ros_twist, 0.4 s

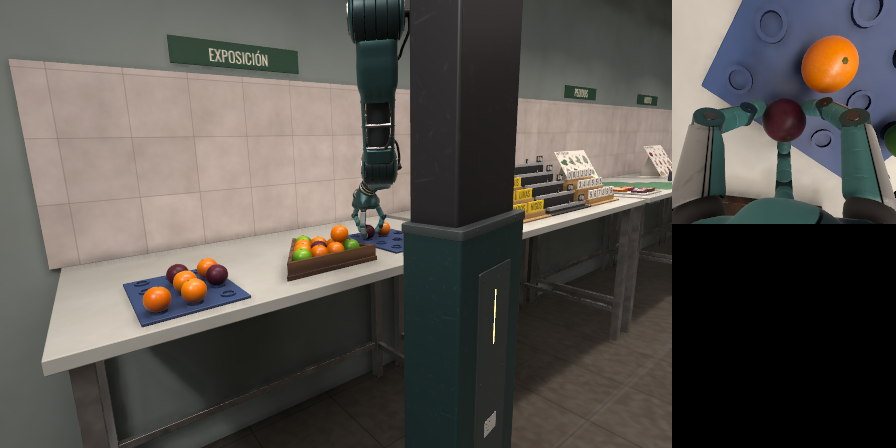R 455 -368 41, 11 -17 -98, -99 2 -12, 49, tips 0 -33 152, 28 16 152, -28 16 152. Base. Camera -437 603 323, 72 -66 -19, -68 -73 -4

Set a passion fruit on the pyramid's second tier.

twist: {linear: {x: -0.009, y: 0.040, z: 0.042}, angular: {x: 0.02, y: 0.01, z: 0.01}}
gripper: {position: 0.033}
thumb: {thumb_x: 0.000, thumb_y: 0.000, thumb_z: 0.000}
index: {index_x: 0.000, index_y: 0.000, index_z: 0.000}
middle: {middle_x: 0.000, middle_y: 0.000, middle_z: 0.000}
cmd_vel: {linear: {x: 0.000, y: 0.000}, angular: {z: 0.000}}
